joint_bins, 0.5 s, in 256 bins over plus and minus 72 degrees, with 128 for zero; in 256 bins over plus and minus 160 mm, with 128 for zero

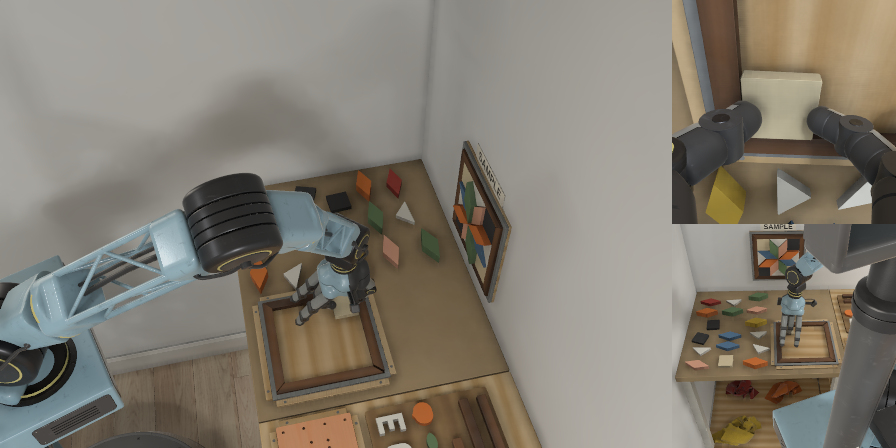R joints 34 53 37 109 -44 31 -131, 694 -27 42, 4 13 -99, -95 33 1, 32, tips 0 -28 176, 30 109 169, 0 27 178, -30 109 169. Torso joints 579. Base. Camera 255 -829 1376, 31 58 -76, 86 -51 -4

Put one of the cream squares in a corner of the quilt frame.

128 128 128 128 128 128 128 69 128 121 129 128 140 118 128 135 129 128 133 125 128 128 128 128
